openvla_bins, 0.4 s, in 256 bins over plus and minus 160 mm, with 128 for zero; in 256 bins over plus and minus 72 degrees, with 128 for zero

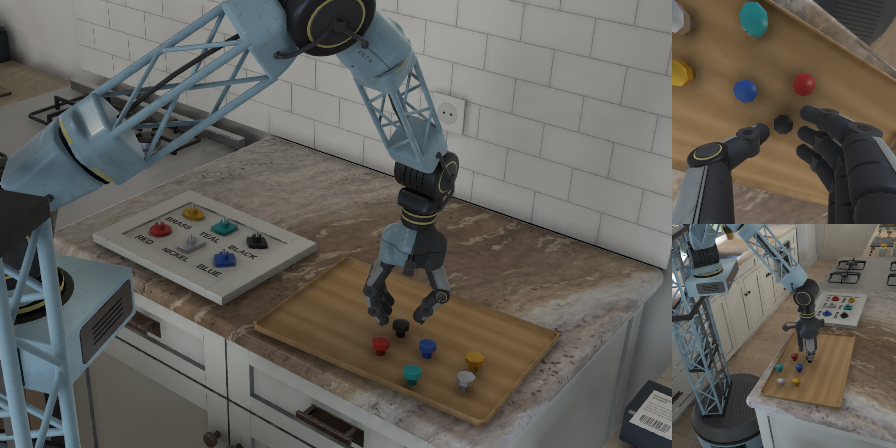R 120 150 1706, -10 87 48, -97 -19 14, 37, tips 0 -32 176, 30 29 178, 0 29 178, -30 30 178. Camera 1913, 2 -88 -47

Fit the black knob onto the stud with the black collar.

127 143 136 128 127 127 63 128 128 128 128 128 128 128 128 128 128 128 128
